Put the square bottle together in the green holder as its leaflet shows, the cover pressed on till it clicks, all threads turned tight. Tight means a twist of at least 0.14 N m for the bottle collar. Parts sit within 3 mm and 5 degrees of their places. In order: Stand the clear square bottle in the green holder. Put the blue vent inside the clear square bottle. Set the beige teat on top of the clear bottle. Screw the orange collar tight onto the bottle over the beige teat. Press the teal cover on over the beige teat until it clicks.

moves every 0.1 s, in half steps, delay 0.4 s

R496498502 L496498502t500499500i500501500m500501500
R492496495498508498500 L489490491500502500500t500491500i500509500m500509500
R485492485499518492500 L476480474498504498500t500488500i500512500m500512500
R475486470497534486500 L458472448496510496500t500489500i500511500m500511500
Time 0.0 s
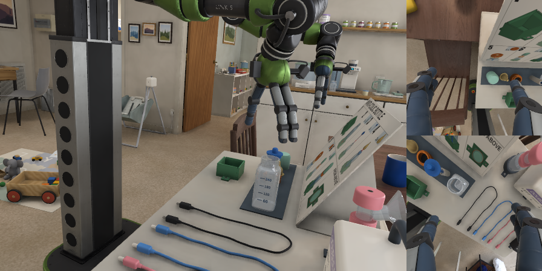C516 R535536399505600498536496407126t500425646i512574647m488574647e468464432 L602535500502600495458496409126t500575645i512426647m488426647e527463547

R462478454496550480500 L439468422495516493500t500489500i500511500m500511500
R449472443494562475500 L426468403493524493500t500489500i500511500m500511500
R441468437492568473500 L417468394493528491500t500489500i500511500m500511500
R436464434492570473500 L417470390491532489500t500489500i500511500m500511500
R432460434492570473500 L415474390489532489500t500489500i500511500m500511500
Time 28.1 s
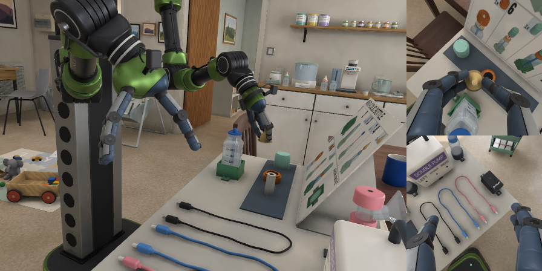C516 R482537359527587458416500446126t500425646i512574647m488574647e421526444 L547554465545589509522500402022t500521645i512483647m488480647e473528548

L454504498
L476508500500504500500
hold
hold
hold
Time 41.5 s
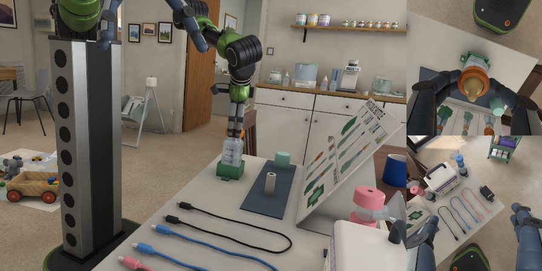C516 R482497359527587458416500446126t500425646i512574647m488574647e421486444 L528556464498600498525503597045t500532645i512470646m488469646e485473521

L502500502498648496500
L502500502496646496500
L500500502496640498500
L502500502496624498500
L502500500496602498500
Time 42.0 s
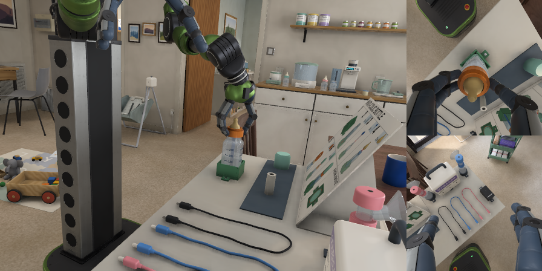C516 R482497359527587458416500446126t500425646i512574647m488574647e421486444 L528556464496600500597503524045t500532645i512470646m488469646e476483536

L502500500496568498500
L500500500496538498500
hold
hold
Lt500480494i500515496m500516496
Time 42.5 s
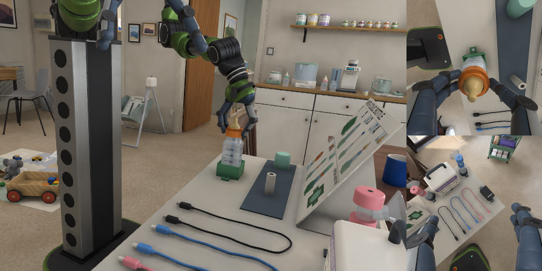C516 R482497359527587458416500446126t500425646i512574647m488574647e421486444 L528556464498600503576503435045t500532645i512470646m488469646e472488548

hold
L500500502498498500500t500487497i500510498m500510498
L500498502498496500500t500497500i500502500m500503500
L500498502498494500500t500501500i500499500m500499500
L500498502498494500500t500503500i500498500m500498500
L500498502498486500500t500503500i500497500m500497500
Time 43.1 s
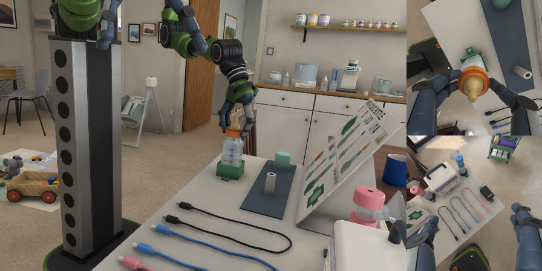C516 R482497359527587458416500446126t500425646i512574647m488574647e421486444 L528556463499600502564502423045t500531645i512469646m488469646e472488549

L500496502496466498500t500505500i500495500m500495500
L498496502496440498500t500506500i500494500m500494500
L498496502498410498500t500504500m500496500
L500498502498386498500
L500498502500368498500t500501500
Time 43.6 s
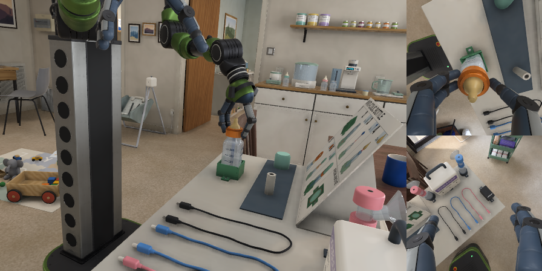C516 R482497359527587458416500446126t500425646i512574647m488574647e421486444 L528556463499600501567502426051t500535645i512467646m488466647e472488549

L502498502500358498500
L502496500500354498500
L502496502502352498500
L500496502502350498500
L500496504502350500500
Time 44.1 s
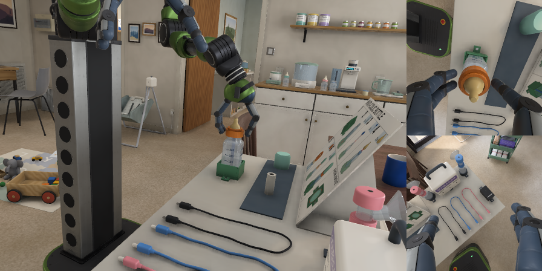C516 R482497359527587458416500446126t500425646i512574647m488574647e421486444 L528556464499600499600501490061t500540645i512461646m488462647e473486541

L500496504502350500500
L497496506502352502500
L497496506502352502500
L497496506502352502500
L498496504502352504500
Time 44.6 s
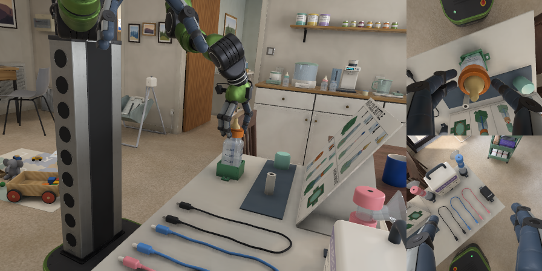C516 R482497359527587458416500446126t500425646i512574647m488574647e421486444 L528556463501600499556501583061t500540645i512461646m488461647e482475523

L496496504500350504500
L496496504500350504500
L496496504498350504500
L498496504498350504500
L498498502496350504500
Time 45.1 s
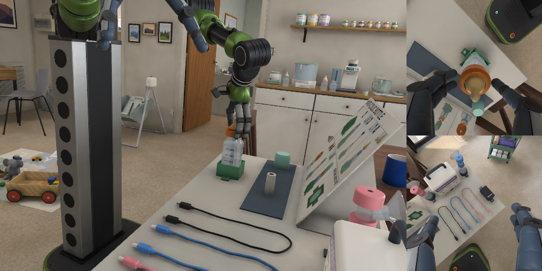C516 R483497359527587458416500446126t500425646i512574647m488574647e421486444 L528556463502600501455500589061t500540645i512461646m488461647e494465515

L496498502496350502500
L496498502496350502500
L496496502496352502500
L498496500496350502500
L498496500496350502500
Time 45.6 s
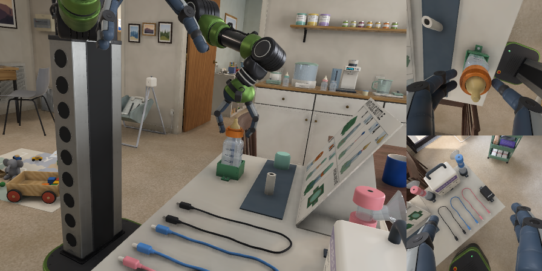C516 R482497359527587458416500446126t500425646i512574647m488574647e421486444 L528556463501600502401501514061t500540645i512461646m488461647e495472525

L498498500496350500500
L498498500494356497500
L498498500494362497500
L500496498494378497500
L500496498494400497500
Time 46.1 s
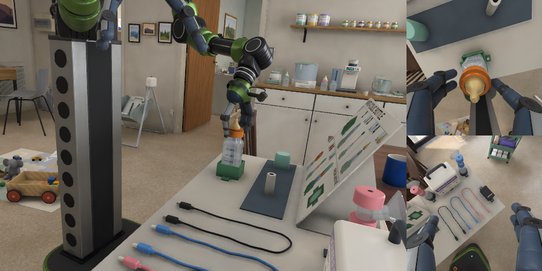C516 R482497359527587458416500446126t500425646i512574647m488574647e421486444 L528556464499600503441502420061t500540645i512461646m488461647e484483542

L500496498496434498500
hold
L498498500498488498500
hold
hold
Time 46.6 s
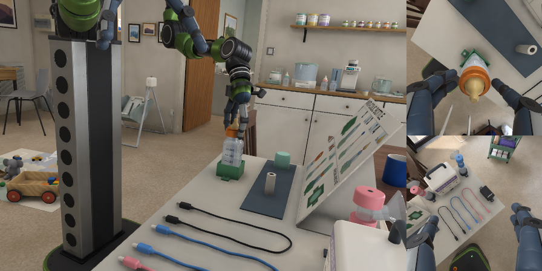C516 R482497359527587458416500446126t500425646i512574647m488574647e421486444 L528556463498600500530501405061t500540645i512461646m488461647e474488550

hold
Lt500495500i500505500m500505500
L500498502
Lt500495500m500505500
Lt500495500i500505500m500505500
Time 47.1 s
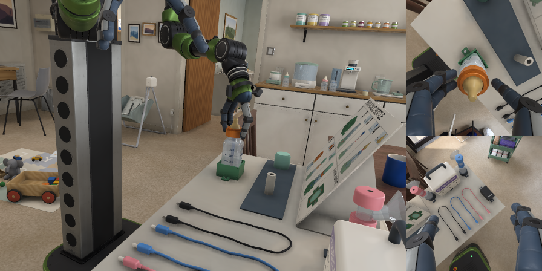C516 R483497359527587458416500446126t500425646i512574647m488574647e421486444 L528555463500600499544499410061t500540645i512461646m488461647e472489551

Lt500495500i500505500m500505500
Lt500495500i500505500m500505500
Lt500498500i500501500m500501500
Lt500492498i500506499m500506499
Lt500485496i500511498m500511497
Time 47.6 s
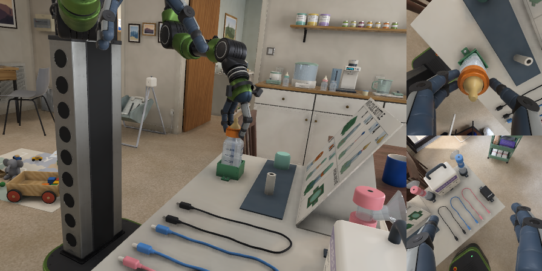C516 R482497359527587458416500446126t500425646i512574647m488574647e421486444 L528555463500600499544499410050t500534645i512467646m488467647e472489551

Lt500482495i500514497m500514497
L500498504500508500500
L500498504502530500500t500483496i500515497m500515497
L498498504502560498500
L498498502502590498500
L498500502500614500500
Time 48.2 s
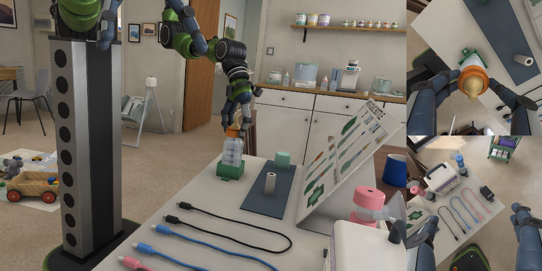C516 R482497359527587458416500446126t500425646i512574647m488574647e421486444 L528555463500600499543499410045t500531645i512468646m488468646e473488551

L500500502500630502500
L500500502498642502500
L500500502498648502500
L500500504498650502500
L500500504500650502500
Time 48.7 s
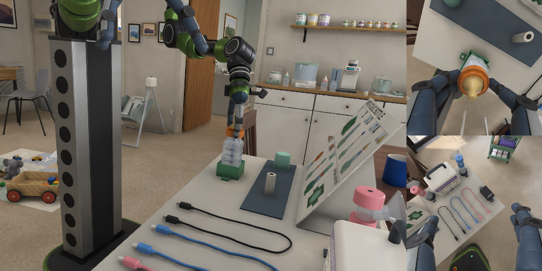C516 R482497359527587458416500446126t500425646i512574647m488574647e421486444 L528556463501600501492501400045t500531645i512469647m488469647e476488549

L500500504502650502500
L500500504502650502500
L498500504502650500500
L497498506502650500500
L497498506504650498500
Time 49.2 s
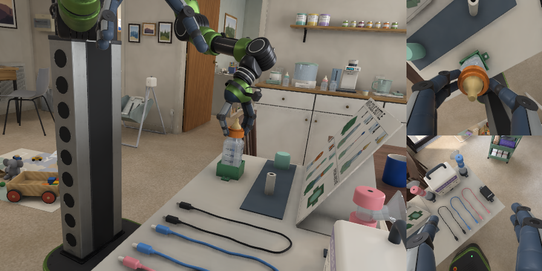C516 R482497359527587458416500446126t500425646i512574647m488574647e421486444 L528556463501600499409501458045t500531645i512469647m488469647e488481537

L499500506504650498500
L500500504504650498500
L500498504502650498500
L500500504502652498500
L500500504500652496500
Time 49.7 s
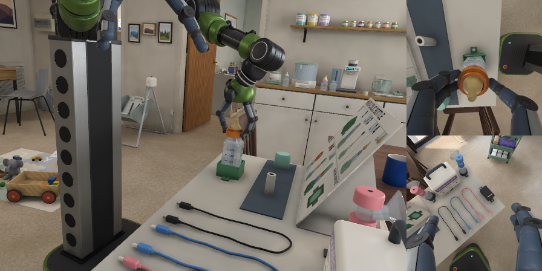C516 R483497359527587458416500446126t500425646i512574647m488574647e421486444 L528556463500600499427501568045t500531645i512469647m488469647e495466518

L502500504500652496500
L502500504500650496500
L502500504500650496500
L500500502498650496500
L500498502498652496500
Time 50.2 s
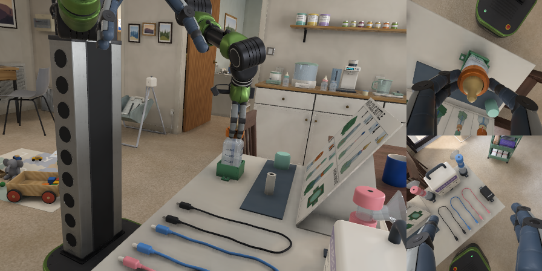C516 R482497359527587458416500446126t500425646i512574647m488574647e421486444 L528556463498600499526501597045t500531645i512469647m488469647e486472519

L500498502498652498500
L500500502498650498500
L500500502496646498500
L500498502496640498500
L500498502496622498500
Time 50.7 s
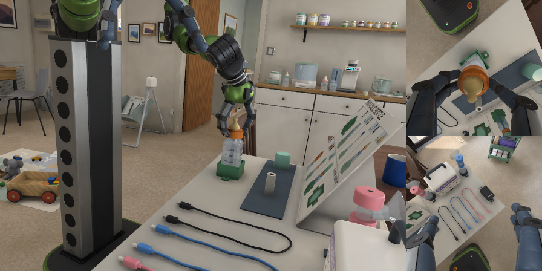C516 R482497359527587458416500446126t500425646i512574647m488574647e421486444 L528556463498600501594501533045t500531645i512469647m488469647e477481532

L502498502496600498500
L502498502496566498500
hold
hold
L500498502498504500500
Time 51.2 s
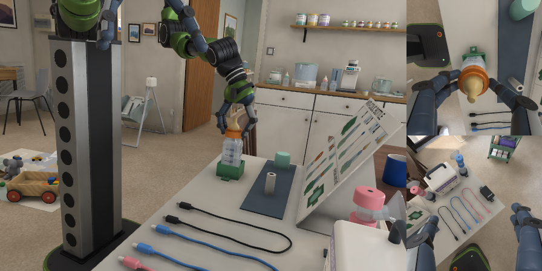C516 R482497359527587458416500446126t500425646i512574647m488574647e421486444 L528556463500600502575501434045t500531645i512469647m488469647e472488548

hold
hold
hold
L500498502500498500500t500490498i500509498m500509498
L500498502500496500500t500498500i500502500m500502500
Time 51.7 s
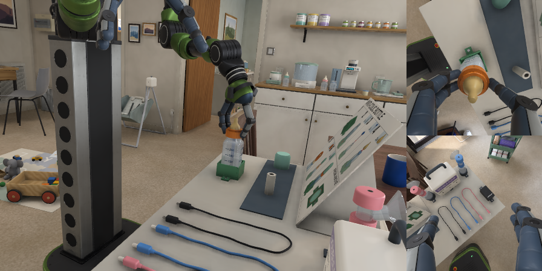C516 R482497359527587458416500446126t500425646i512574647m488574647e421486444 L528556463500600500564500424045t500531645i512469647m488469647e472488550

L498498502500494500500t500501500i500499500m500499500
L498498502500488500500t500502500i500497500m500497500
L498498504498470500500t500503500i500496500m500496500
L500498504498448502500t500506500i500494500m500494500
L500498504500416502500t500506500
L500498502500390500500
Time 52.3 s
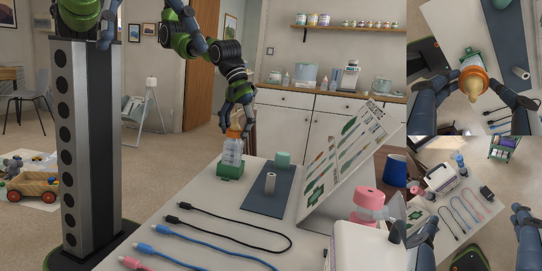C516 R482497359527587458416500446126t500425646i512574647m488574647e421486444 L528556463500600500567500426049t500533645i512467647m488467647e472488550

L500498502500370498500
L502498502500358498500
L502496500500354498500
L502496502500352498500
L500496502502352498500
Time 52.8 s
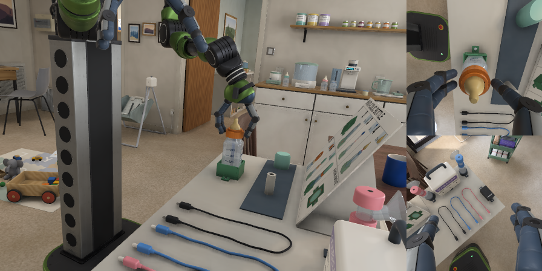C516 R482497359527587458416500446126t500425646i512574647m488574647e421486444 L528556464499600500597501476061t500540645i512461647m488462647e473487544

L500496504502352500500
L500496504502352500500
L497496506502350502500
L497496506502350502500
L497496506502350502500
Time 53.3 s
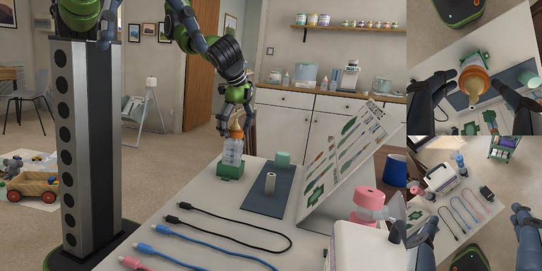C516 R482497359527587458416500446126t500425646i512574647m488574647e421486444 L528556463500600498576501565061t500540645i512461647m488461647e478481531

L498496504502352504500
L498496504500352504500
L498496504500352504500
L496496504500350504500
L496498504498350504500
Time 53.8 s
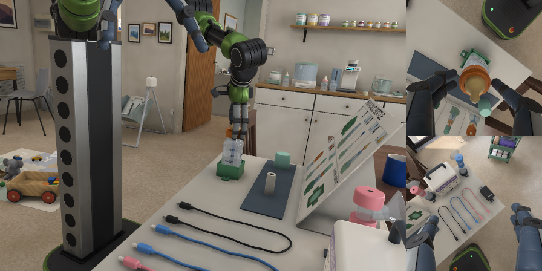C516 R483497359527587458416500446126t500425646i512574647m488574647e421486444 L528556463502600500468501595061t500540645i512461647m488461647e492466516

L496498502498350502500
L498498502496350502500
L498496502496350502500
L496498502496350502500
L496498502496350502500
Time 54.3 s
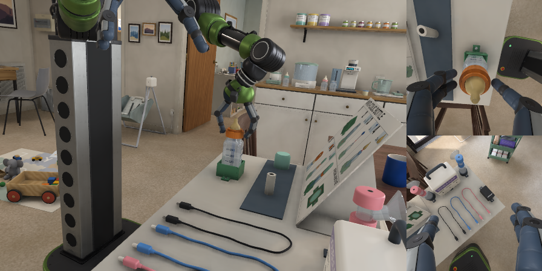C516 R483497359527587458416500446126t500425646i512574647m488574647e421486444 L528556463501600502402501518061t500540645i512461647m488461647e495471524

L498498500496352500500
L498496500496352500500
L500496500496354498500
L498496500496358498500
L500496498494374495500
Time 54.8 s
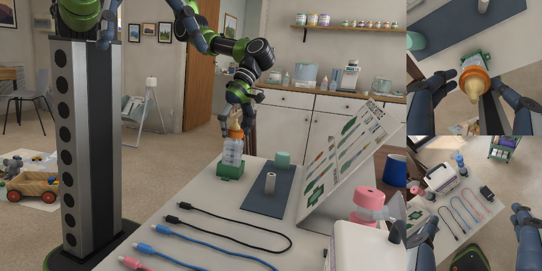C516 R482497359527587458416500446126t500425646i512574647m488574647e421486444 L528556464500600502429502429061t500540645i512461647m488461647e487481538

L500496498494396495500
L500496498494428495500
L500498498496460498500
hold
hold
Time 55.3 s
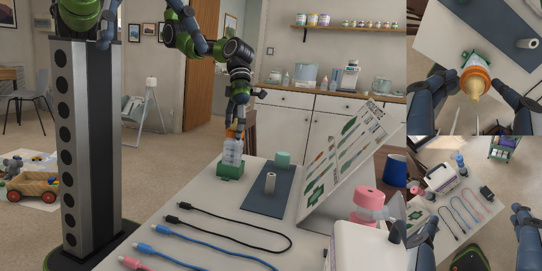C516 R482497359527587458416500446126t500425646i512574647m488574647e421486444 L528556464499600501528502404061t500540645i512461647m488461647e474488550

hold
L500498504
Lt500495501i500505500m500505500
hold
Lt500495500i500505500m500505500
Lt500495500i500505500m500505500
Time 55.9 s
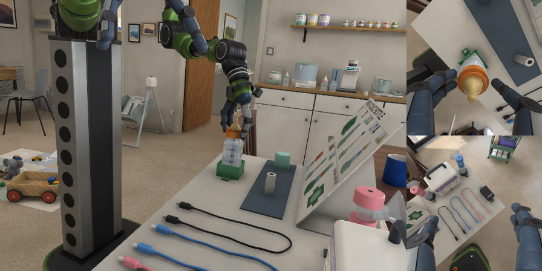C516 R483497359527587458416500446126t500425646i512574647m488574647e421486444 L528556463500600500544500410061t500540645i512461647m488461647e473488550

Lt500494499i500504499m500504499
Lt500485497i500512498m500512498
L500498502500506500500t500478493i500517496m500517496
L500498502500524500500t500481494i500515496m500515496
L500500504500550500500t500483496i500514497m500514497
L498500504500582500500t500487497i500512498m500512498
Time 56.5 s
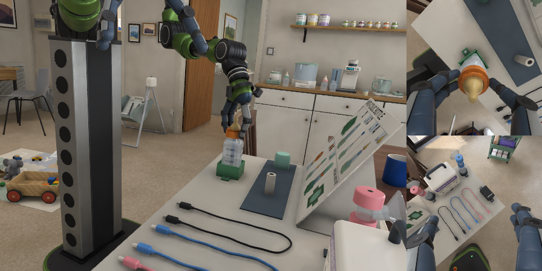C516 R482497359527587458416500446126t500425646i512574647m488574647e421486444 L528556463500600500544500410048t500533646i512467647m488467647e473488551

L498500504500608500500t500489498i500510498m500510498
L500502502500624500500t500490498
L500502502498632502500t500491498
L500500502498636502500i500509498m500509498
L498500502500638502500t500490498
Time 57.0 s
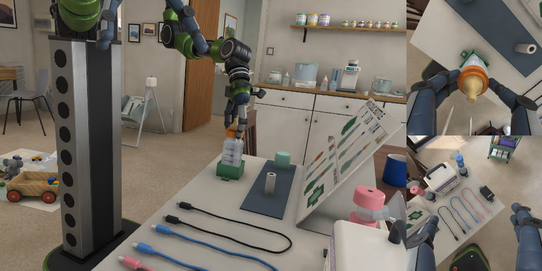C516 R482497359527587458416500446126t500425646i512574647m488574647e421486444 L528556463500600501506501400046t500531645i512468646m488468646e475488549

L498500502500638502500t500488498i500510499m500509499
L498500504502638502500t500487497i500510498m500510498
L500500504502638502500
L500500504502638502500
L499500506502638502500
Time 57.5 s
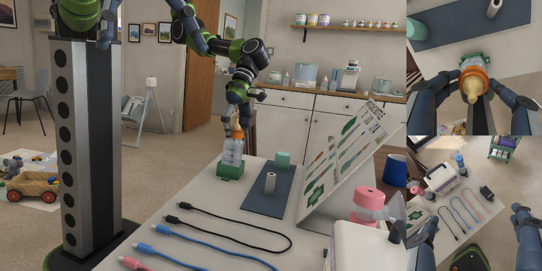C516 R482497359527587458416500446126t500425646i512574647m488574647e421486444 L528556463501600500421501438046t500532645i512469646m488469646e486482539

L499500506502638500500
L497500506502638500500
L497500506502634498500
L499500506504616498500
L499500506504592498500
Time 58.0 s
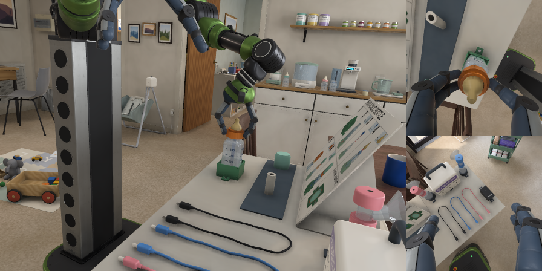C516 R482497359527587458416500446126t500425646i512574647m488574647e421486444 L528556463500600499403500523046t500532645i512469646m488469646e495472526

L499500506502556498500
L500500504502528498500
hold
hold
hold
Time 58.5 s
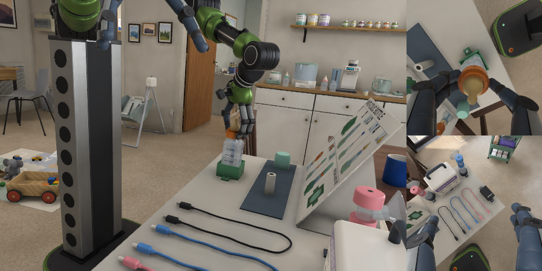C516 R482497359527587458416500446126t500425646i512574647m488574647e421486444 L528557463499600500454500589046t500532645i512469646m488469646e495464514

L500500504500500498500
hold
L499500506
hold
hold
hold
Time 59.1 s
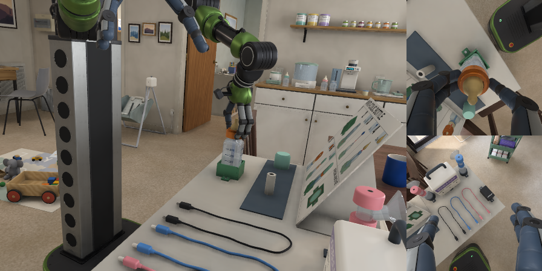C516 R482497359527587458416500446126t500425646i512574647m488574647e421486444 L528557463499600500458500591046t500532645i512469646m488469646e494464514

L500500504500502498500t500481495i500515497m500515497
L500500504500506498500t500475492i500520495m500520495
L500500504500512498500t500474492
L500500504500516500500t500475492
L500498504500518500500
L500498504500518500500
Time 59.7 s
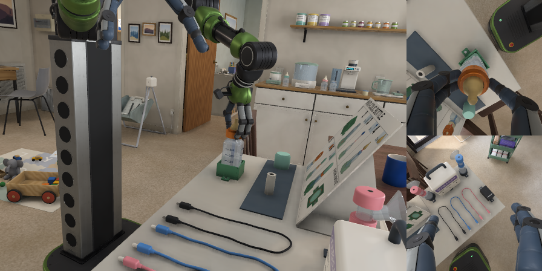C516 R482497359527587458416500446126t500425646i512574647m488574647e421486444 L528557463499600500458500591046t500532645i512469646m488469646e494464514

L500500504500514498500
Lt500476493
hold
hold
L500500504500516500500t500479494i500518496m500517496
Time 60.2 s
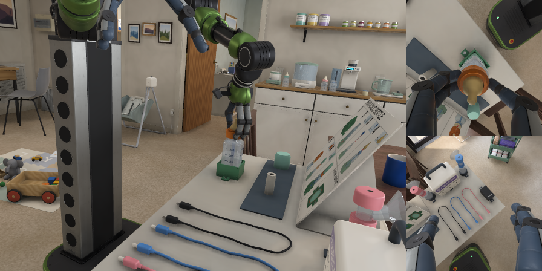C516 R482497359527587458416500446126t500425646i512574647m488574647e421486444 L528557463499600500468500595045t500531644i512469646m488469646e493465514

L500500504500536500500t500482496i500515497m500515497
L500500504500564500500t500484496i500513497m500513497
L500500504500582500500t500486498i500512498m500512498
L500500504500582498500i500511498m500511498
L500500504500568498500t500487498m500510498
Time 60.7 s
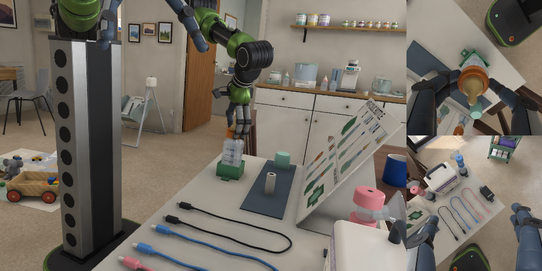C516 R482497359527587458416500446126t500425646i512574647m488574647e421486444 L528557463500600500473500596045t500531644i512469646m488469646e492465515

L500500504500544498500i500510498
Lt500489498i500509499m500509499
R500498502 Lm500508499
Lt500490498i500508498m500507499
Lt500491499
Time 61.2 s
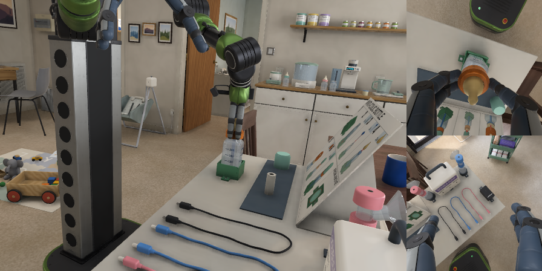C516 R482497359527587458416500446126t500425646i512574647m488574647e421486444 L528557464500600500522500598045t500532645i512469646m488469646e487471518

Li500508499m500506499
L500500504500504500500t500486497i500512498m500510498
L500500504500506500500t500478493i500517496m500516496
L500500502500510500500t500479494
L500500502500514500500
L500498502500518500500t500481495
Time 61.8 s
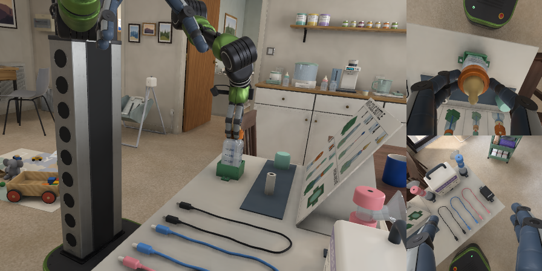C516 R482497359527587458416500446126t500425646i512574647m488574647e421486444 L528557464500600500531500595046t500532645i512468646m488469646e485472520

L500498502500522500500m500515497
L500500502500520500500
hold
hold
Lt500482495
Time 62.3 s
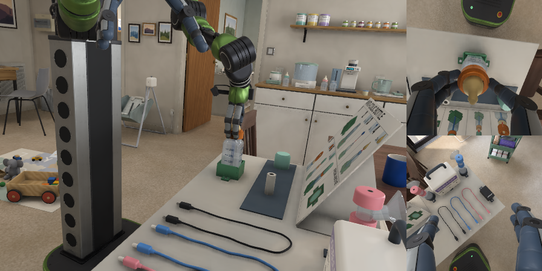C516 R482497359527587458416500446126t500425646i512574647m488574647e421486444 L528557464500600500538500593045t500531645i512468646m488469646e484473521

Li500516496
hold
Lt500486497i500512498m500511498
L500498504500500498500t500495499i500504499m500504499
L500498502500498500500t500501500i500499500m500499500
L500498504500496500500t500502500i500498500m500498500
L500498502500492500500t500503500i500497500m500497500
L498498504500476500500t500504500i500496500m500496500
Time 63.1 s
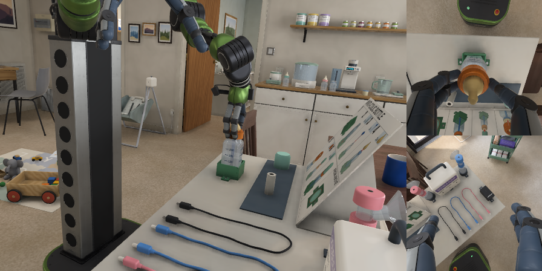C516 R482497359527587458416500446126t500425646i512574647m488574647e421486444 L528557464500600500543500590045t500531645i512468646m488469646e484474521

L498498502500454498500t500511500i500489500m500489500
L498498502498424498500i500492500m500491500
L500496502498400498500t500507500
L500498504500384500500
L500496504500376502500
